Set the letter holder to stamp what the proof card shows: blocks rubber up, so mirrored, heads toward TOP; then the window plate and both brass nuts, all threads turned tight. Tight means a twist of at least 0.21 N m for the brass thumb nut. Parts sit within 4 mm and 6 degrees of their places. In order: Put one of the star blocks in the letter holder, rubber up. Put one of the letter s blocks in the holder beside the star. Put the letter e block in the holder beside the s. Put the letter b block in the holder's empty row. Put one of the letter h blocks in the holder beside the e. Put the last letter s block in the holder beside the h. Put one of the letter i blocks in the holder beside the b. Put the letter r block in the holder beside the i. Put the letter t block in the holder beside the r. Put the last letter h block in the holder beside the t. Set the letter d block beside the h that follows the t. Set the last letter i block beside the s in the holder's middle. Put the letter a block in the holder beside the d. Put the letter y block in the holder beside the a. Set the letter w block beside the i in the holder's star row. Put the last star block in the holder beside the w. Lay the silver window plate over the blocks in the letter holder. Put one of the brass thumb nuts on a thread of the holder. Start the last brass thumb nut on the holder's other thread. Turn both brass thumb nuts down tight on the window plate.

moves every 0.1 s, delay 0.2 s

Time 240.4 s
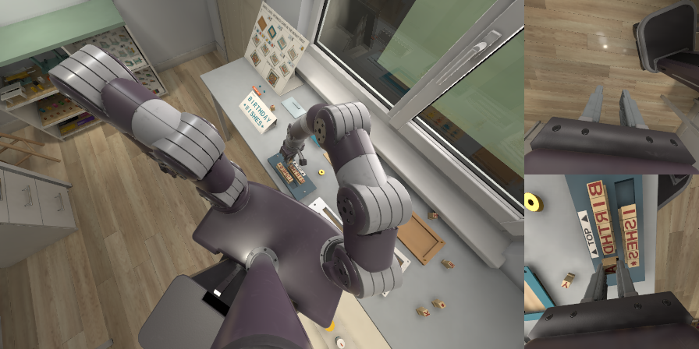C569 R532693342500600500416500446021e540577305 L416677318500600499550500413032e436554307

hold
R500501499
R501503499
R501504499
R501505499
R500505499
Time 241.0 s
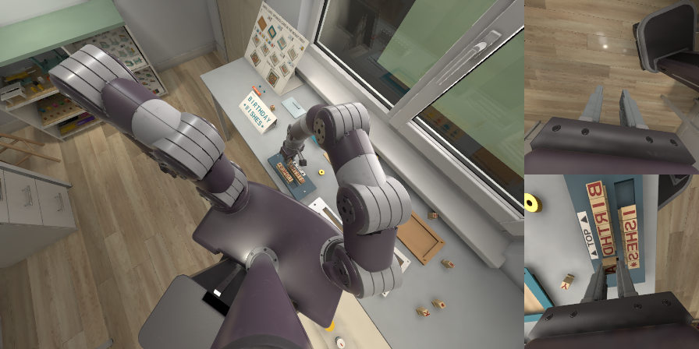C569 R532694342500600500416500446021e540578305 L416677318500600499550500413032e436554307

R500505500
R501505500
R501505499
R501505499
R500505499
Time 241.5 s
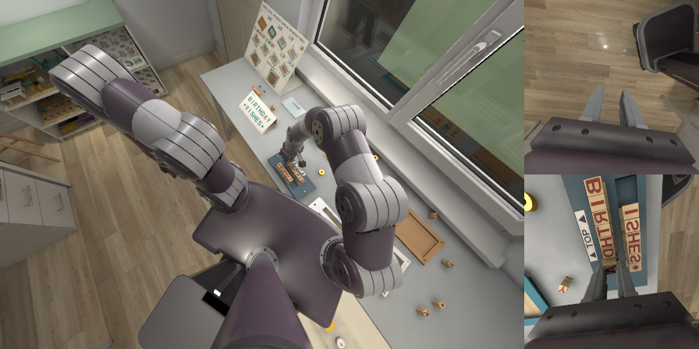C569 R532697342500600500416500446021e540580306 L416677318500600499550500413032e436554307

R500505499
R501505499
R501505499
R501505499
R501504499
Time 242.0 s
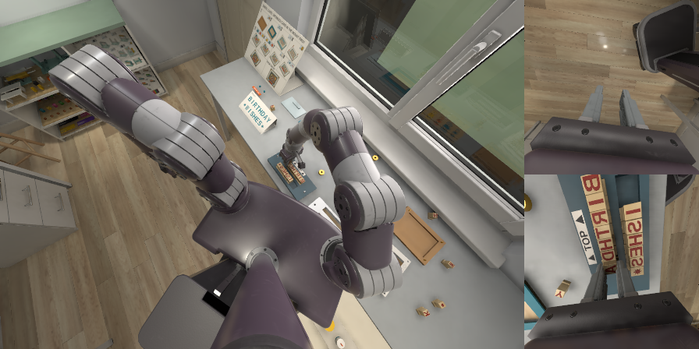C569 R532700342500600500416500446021e540583307 L416677318500600499550500413032e436554307

R501503499500500500511
R501502499
hold
hold
R500499499
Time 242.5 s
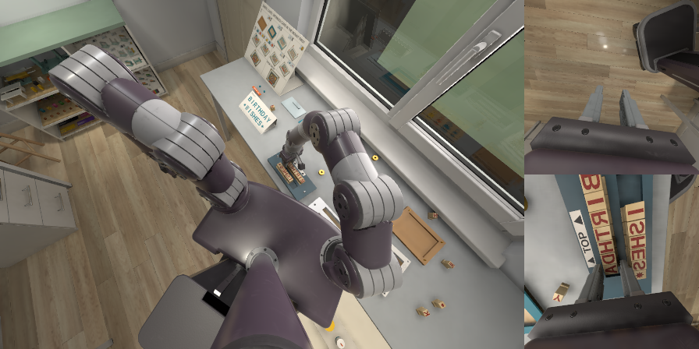C569 R532702342500600500416500446032e540584308 L416677318500600499550500413032e436554307

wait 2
R500497499
R500485499
R502472500500499500500
R506462507500493500500
R512461515500485500500
R521474529500471500500
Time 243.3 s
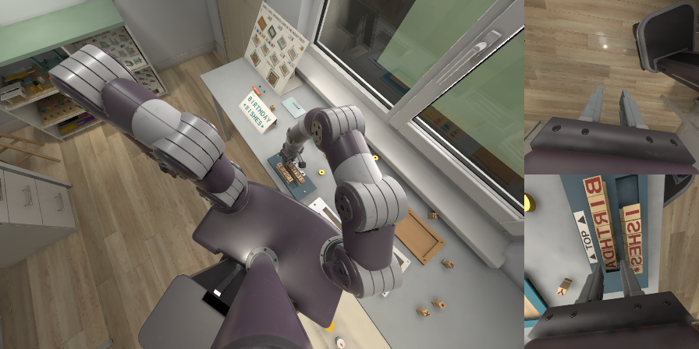C569 R532698342500600500416500446032e540579306 L416677318500600499550500413032e436554307

R529492541500460500500
R532510545500458500500
R529521542500461499500
R522522531501470499500
R515517519501480500500
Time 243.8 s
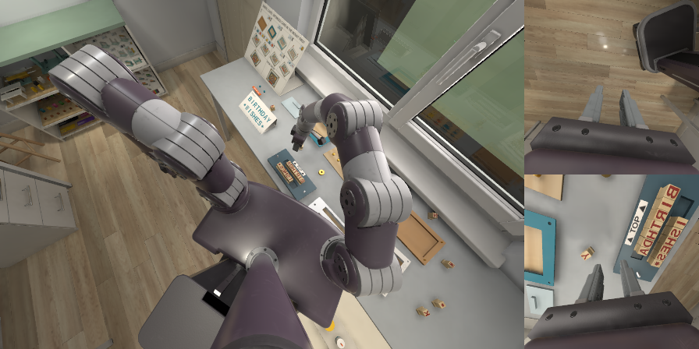C569 R543687359499600499457499410032e549581310 L416677318500600500550500413032e436554307

R508510509501490500500
hold
hold
hold
R500510500501499500500
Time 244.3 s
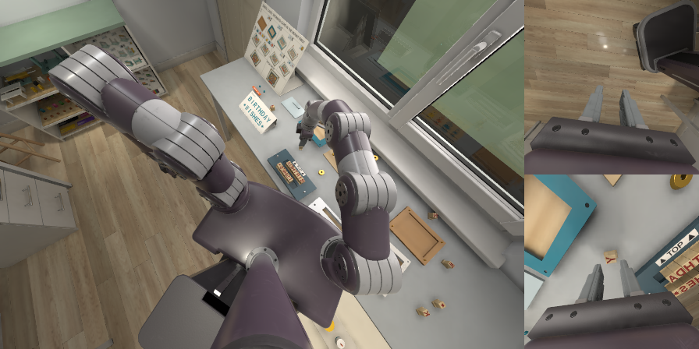C569 R550695368500600499489499401032e552594314 L416677318500600499550500413032e436554306

R500521500
R500523499
R500519499
R500512499
R500505499
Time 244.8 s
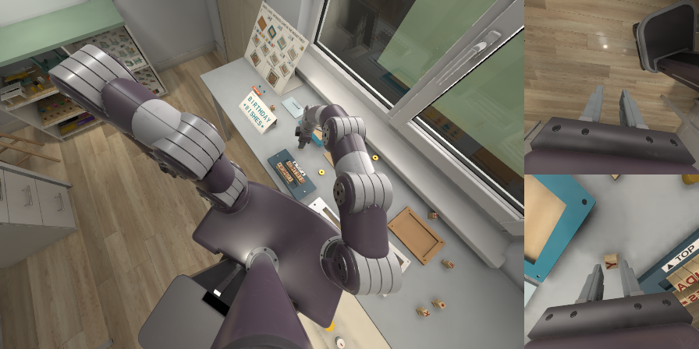C569 R550701369500600499489499401032e552600315 L416677318500600499550500413032e436554307

R500501499
R500500499500500500468
hold
hold
hold
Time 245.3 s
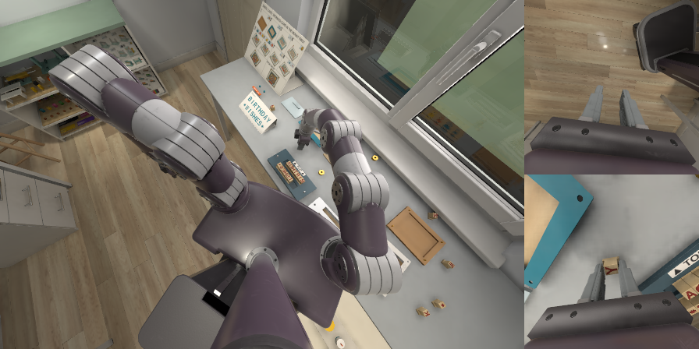C569 R550706369500600500489500401021e552603316 L416677318500600499550500413032e436554307

R501497499
R501484499
R500470498
R497458495500503500500
R492454489500510500500
R480464477499525500500
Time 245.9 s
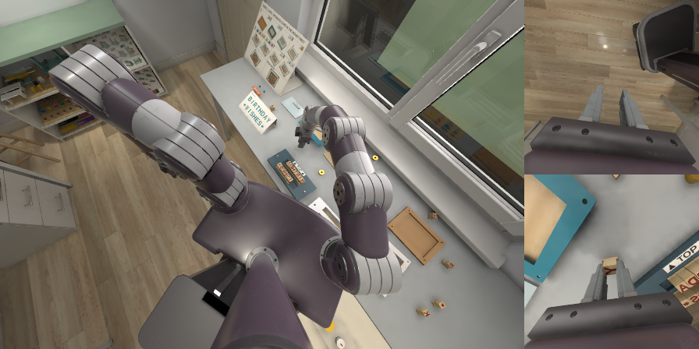C569 R550699369500600500489500401021e552597315 L416677318500600499550500413032e436554306

R469482464499539500500
R464502459499544500500
R466514460499543501500
R473518468499535501500
R482515478499524501500
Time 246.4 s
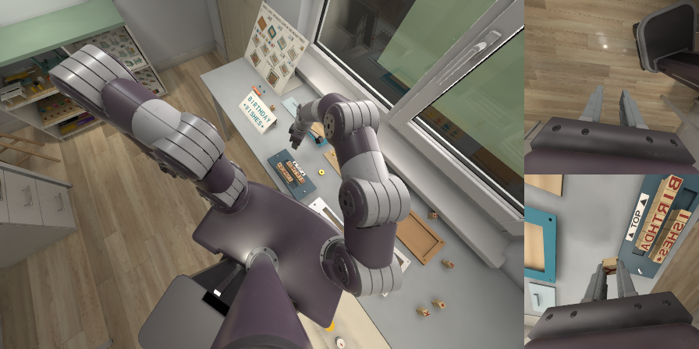C569 R538686356501600501442501418021e545578308 L416677318500600499550500413032e436554307

R491509488500512501500
R497503495500504501500
hold
hold
hold
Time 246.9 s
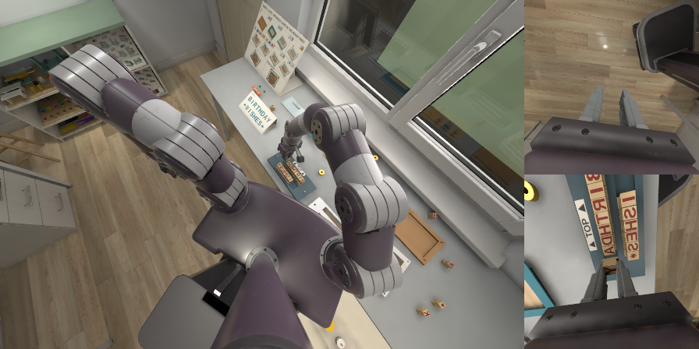C569 R530693346500600500416500446021e539579306 L416677318500600499550500413032e436554307

R500501499
R500504499
R501505499
R501505499
R501505498
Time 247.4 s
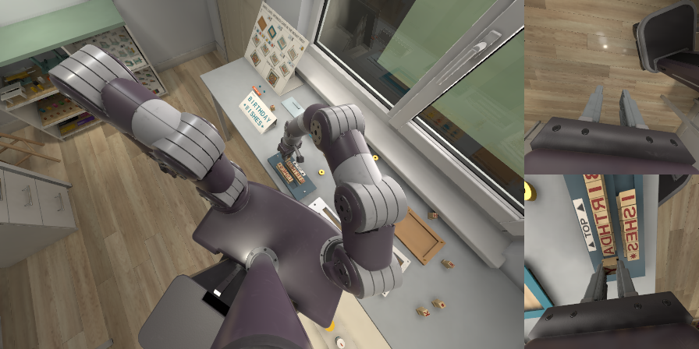C569 R529694346500600500416500446021e539580306 L416677318500600499550500413032e436554307

R501505498
R501505499
R500505499
R500505499
R501505499
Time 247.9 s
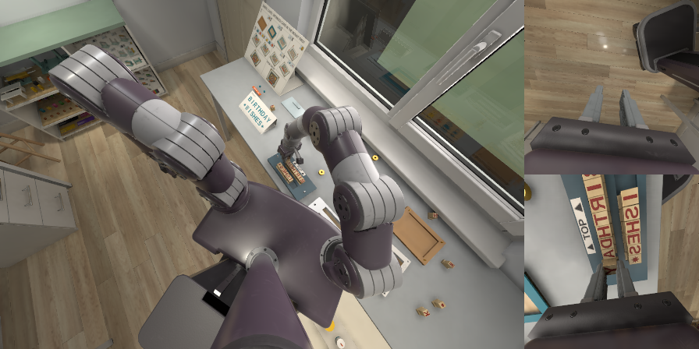C569 R530697346500600500416500446021e539582307 L416677318500600499550500413032e436554307

R501505499
R501505499
R500505499
R500505498
R501504498
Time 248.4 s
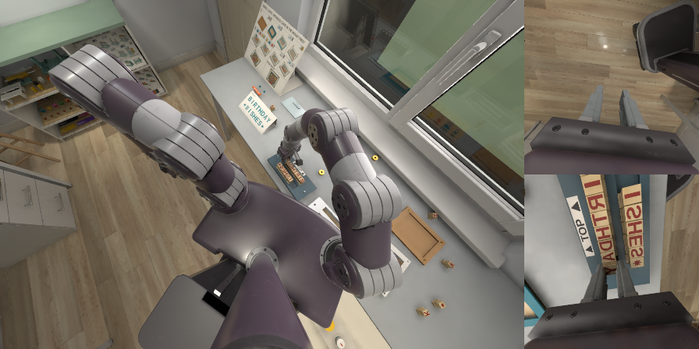C569 R530700346500600500416500446021e539585308 L416677318500600499550500413032e436554307

R501504498500500500511
hold
hold
hold
R500499500
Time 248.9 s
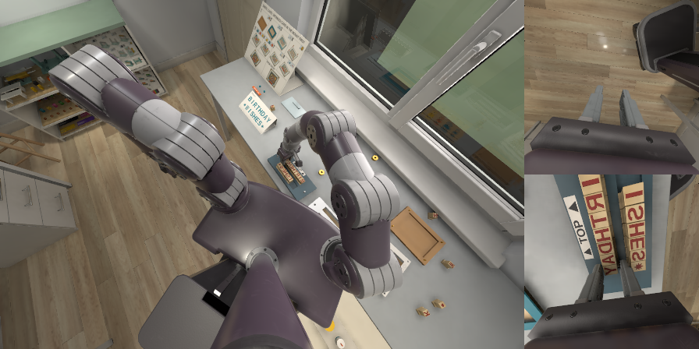C569 R530702345500600500416500446032e539586308 L416677318500600499550500413032e436554307

hold
hold
R501496499
R501483499
R502468497500501500500
R512460490500504500500
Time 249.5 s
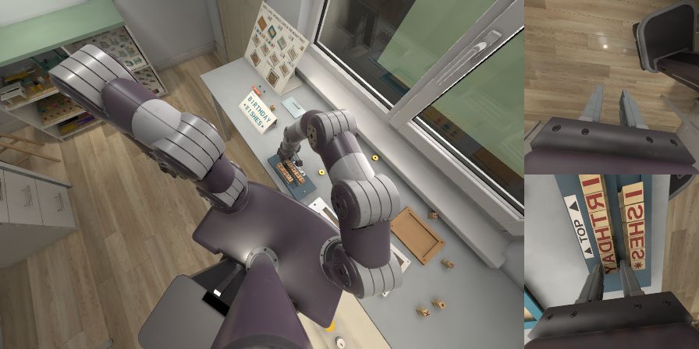C569 R530701346500600500416500446032e539586308 L416677318500600499550500413032e436554307

R525460481500507500500
R540475471499510500500
R550491464499513500500
R555499460499515500500
R557500459499515499500
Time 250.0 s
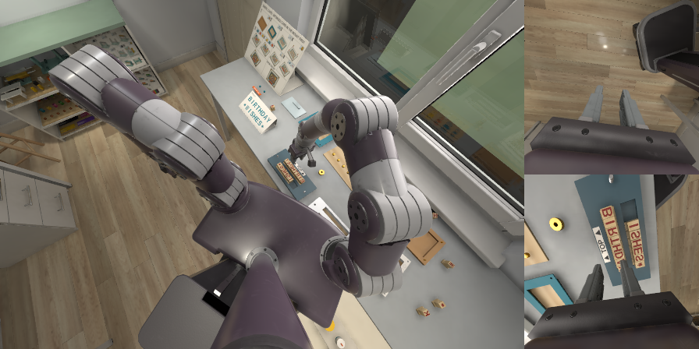C569 R542685337500600501410500456032e546569301 L416677318500600499550500413032e436554307

R557500458499515499500
R556500458499515499500
R556500458500515499500
R557500458500515499500
R557500459499515499500
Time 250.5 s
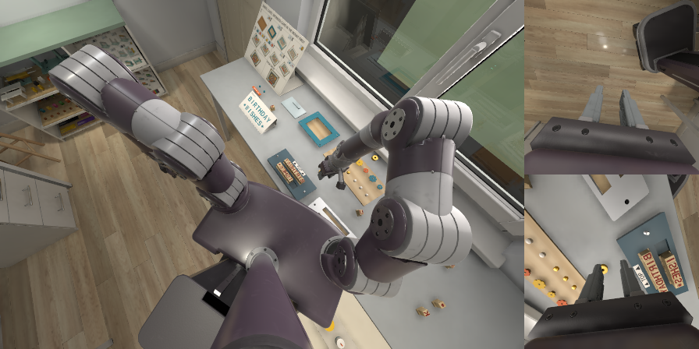C569 R572685316499600500402499482032e565562293 L416677318500600499550500413032e436554307

R557500459499515499500
R557500458499515499500
R557500458499515499500
R556500458499515499500
R556500458499515499500
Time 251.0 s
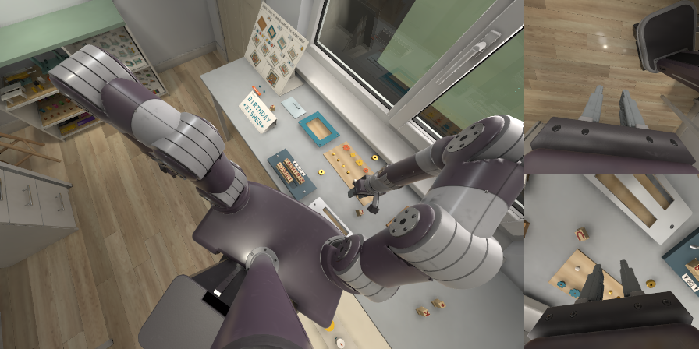C569 R598685297499600501400499507032e587560281 L416677318500600499550500413032e435554307

R557500458499515499500
R557500458499515499500
R557500457499515499500
R557499458498515499500
R556499458498515499500
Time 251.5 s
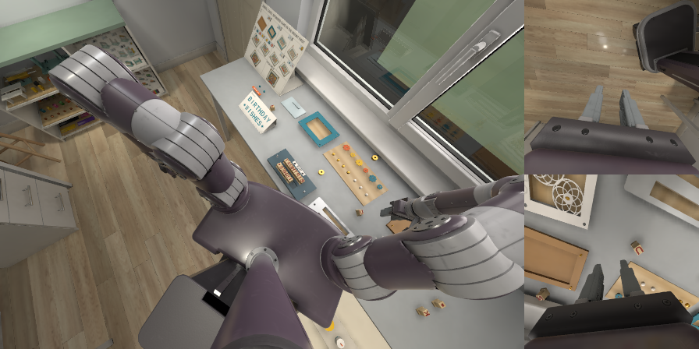C569 R627685276499600501406498534032e606562264 L416677318500600500550500413032e435554307

R556500458499515498500
R556500459499515498500
R556500459499515499500
R556503458499515499500
R556508459499514499500
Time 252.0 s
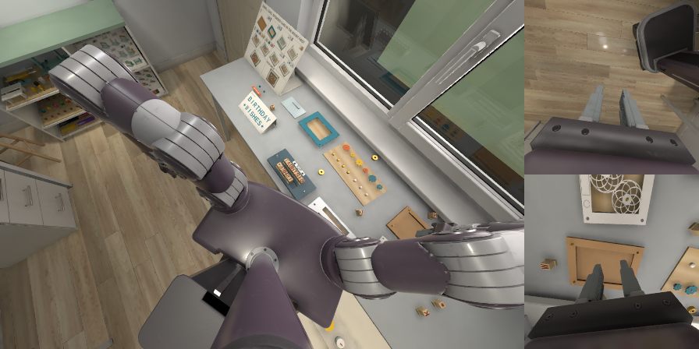C569 R660685252499600501420499560032e619569248 L416677318500600500550500413032e435554307

R553515461499514499500
R549520464499513499500
R539519471499511499500
R527515479499508498500
R514508489
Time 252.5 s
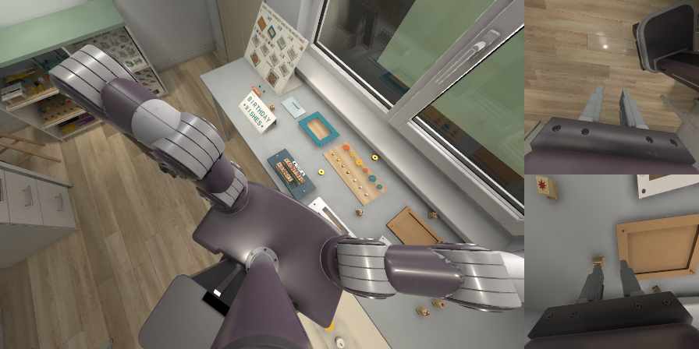C569 R685691234499600501436499577032e631590236 L416677318500600500550500413032e435554307

hold
R501499500500500499500
R500499500
hold
R499500499
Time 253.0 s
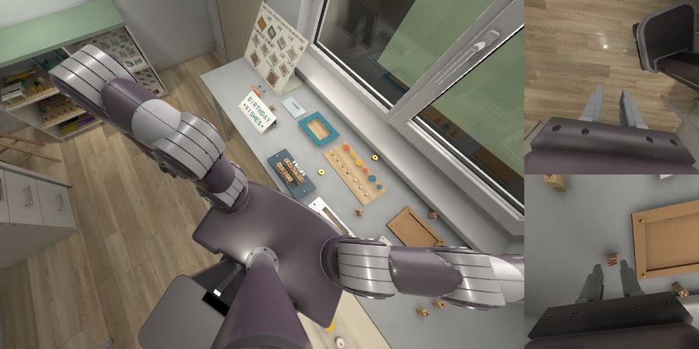C569 R693695229500600500442500581032e634601233 L416677318500600500550500413032e435554307

R497504499500499500500
R496509499500498500500
R497512499
R498513499
R499515500
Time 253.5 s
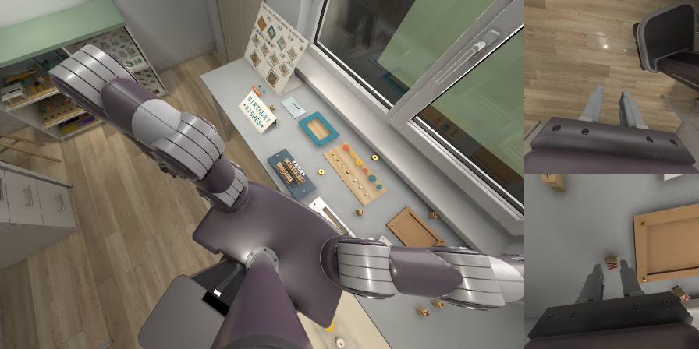C569 R692698228500600500440500580032e634602233 L416677318500600500550500413032e435554307

R500516500
R500511500
R500505500
R499502500
hold
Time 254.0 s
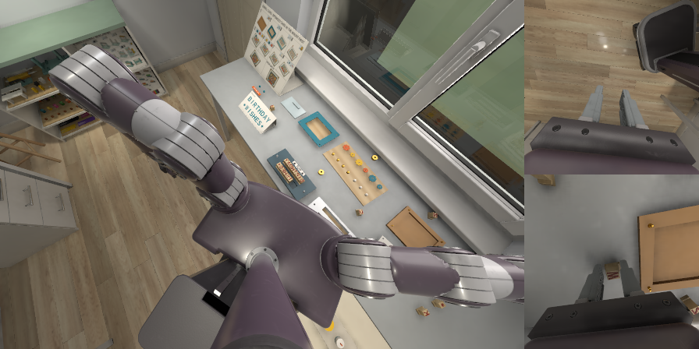C569 R692705228500600500440500580032e634609233 L416677318500600500550500413032e435554307

hold
hold
R500499501500500500468
hold
hold
hold
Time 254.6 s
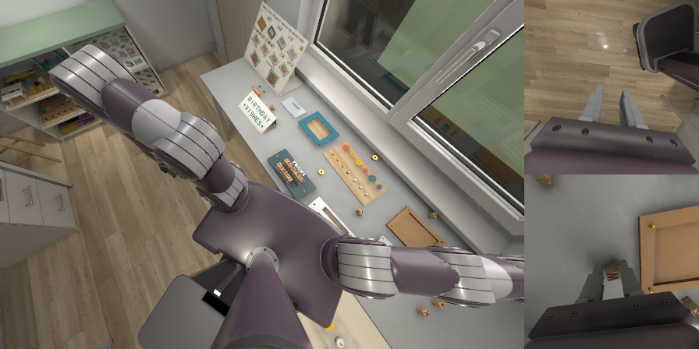C569 R692705228500600500440500580030e634609233 L416677318500600500550500413032e435554307

R499492500
R499481500
R499469500
R499460500
R499461500
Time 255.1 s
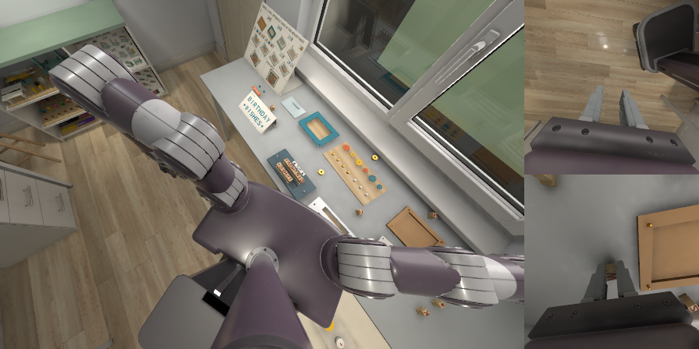C569 R691702228500600500440500580021e634606233 L416677318500600500550500413032e435554307

R499469500
R499480500
R499491500
R500497500
hold
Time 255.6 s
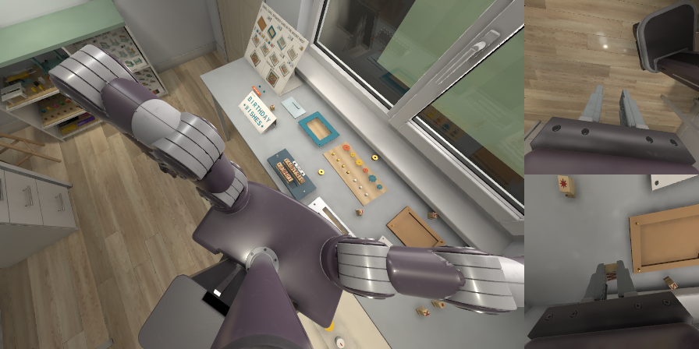C569 R692685228500600500440500580021e632592233 L416677318500600500550500413032e435554307

hold
hold
hold
R499499501
hold
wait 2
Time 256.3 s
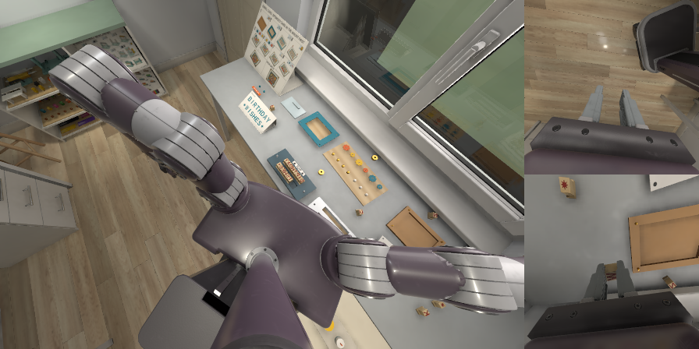C569 R691685228500600500440500580021e632592233 L416677318500600500550500413032e435554307

R499499500 B499500496
B497501483
B495503465
B492505450
B490506440
B490506436
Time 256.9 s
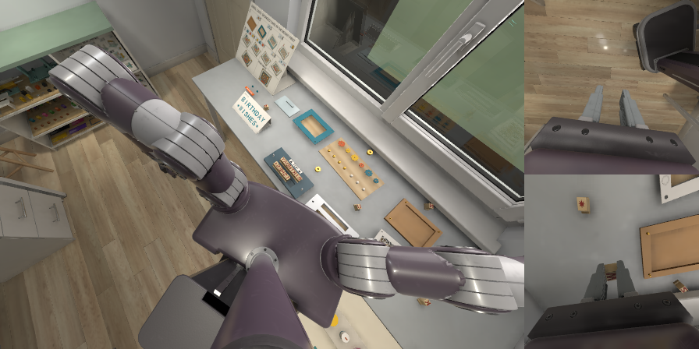C569 R691685228500600500440500580021e632592235 L415677318500600500550500413032e434554306

B491506439
B492505448
B494504463
B497502480
hold
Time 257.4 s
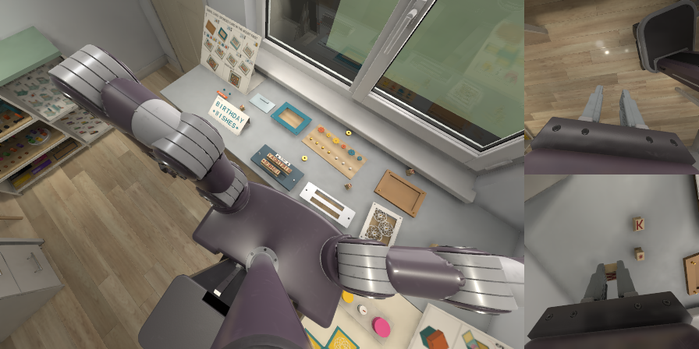C569 R691685228500600500440500580021e633592235 L416677318500600500550500413032e435554307

hold
hold
hold
hold
R486499510500496500500
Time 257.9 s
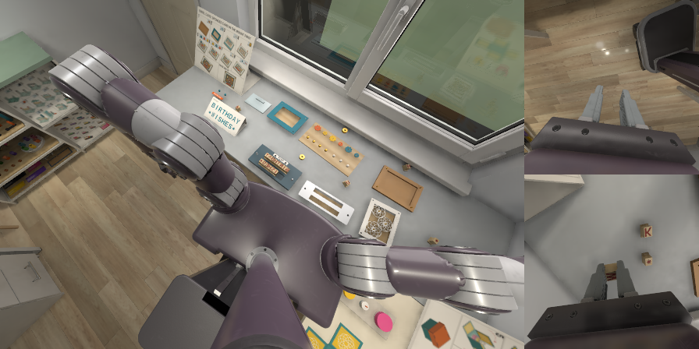C569 R691685228500600500440500580021e632592233 L416677318500600500550500413032e435554307

R471499521500491500500
R458498530500487500500
R450498536500484501500
R445499539500483501500
R445499539500483501500
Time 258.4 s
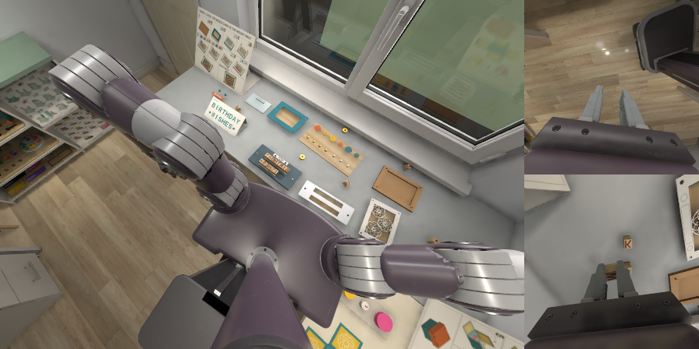C569 R678685238501600500429501571021e628582237 L416677318500600500550500413032e435554307

R446499539500483501500
R445499539501482501500
R445500539501482502500
R446500539500483502500
R446500539500483501500
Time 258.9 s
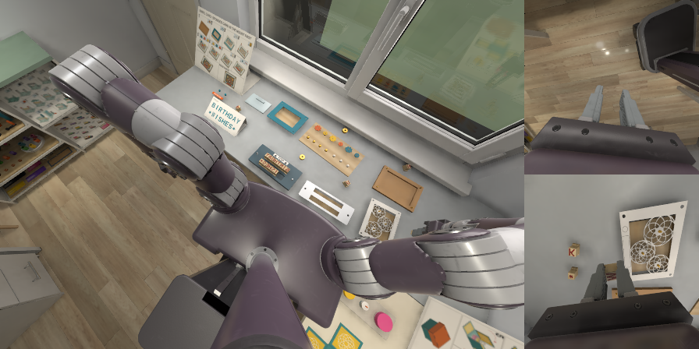C569 R650685259501600500410501544021e616567250 L416677318500600500550500413032e435554307

R445500539501482501500
R445499539501482501500
R445499539501482501500
R444500538501483501500
R443500536501483502500
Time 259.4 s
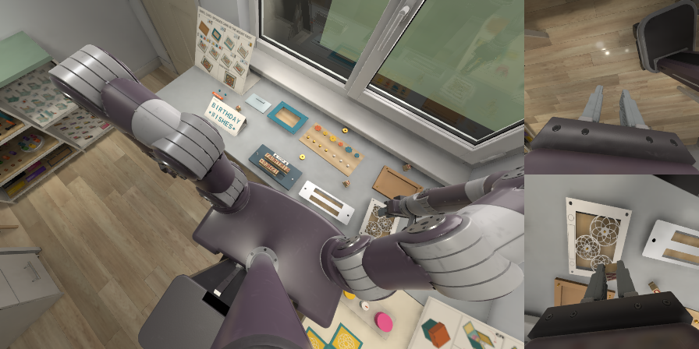C569 R621684279501600499401501514021e603561266 L416677318500600499550500413032e435554307

R443500535501482502500
R442500533500482502500
R441499531500482501500
R440499530501483501500
R439500528501483502500
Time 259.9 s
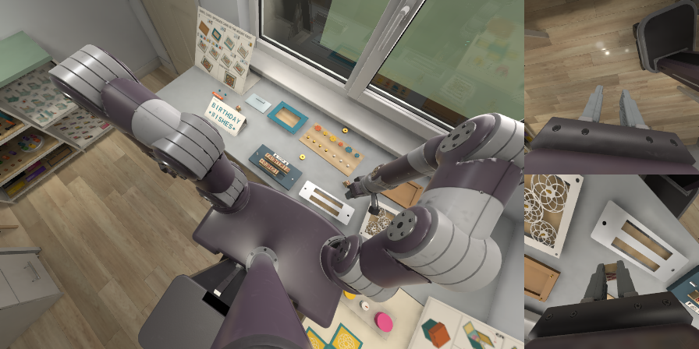C569 R594684296501600499401501485021e584559282 L416677318500600499550500413032e435554307

R437500526500482502500
R437499525500482502500
R438499525501483501500
R438503525500483501500
R438507524500483502500
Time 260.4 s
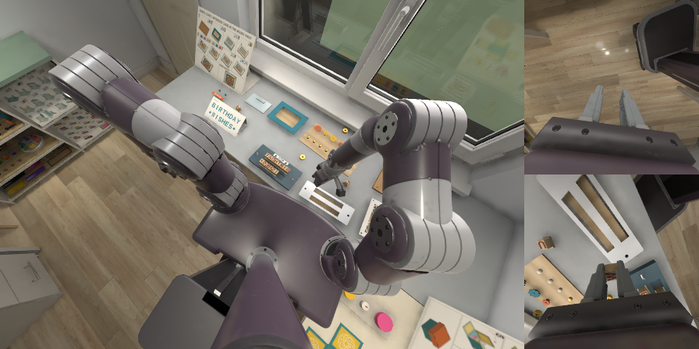C569 R559684312501600500413501451021e560560291 L416677318500600499550500413032e436554307

R440512524500483502500
R445515522500484502500
R456514518501487502500
R468511512501491501500
R483505506
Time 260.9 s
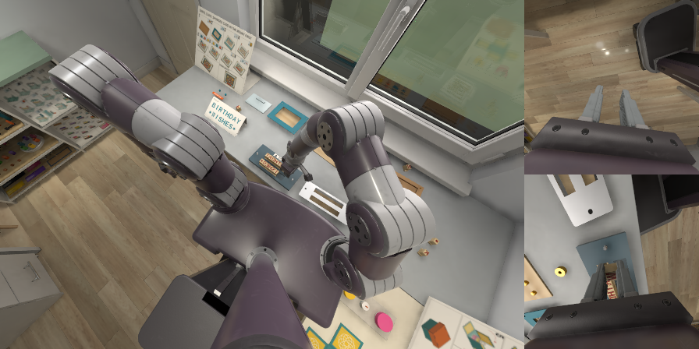C569 R528690324501600499431500428021e538568296 L416677318500600499550500413032e436554307

hold
R500500500
R501500500500500501500
hold
hold
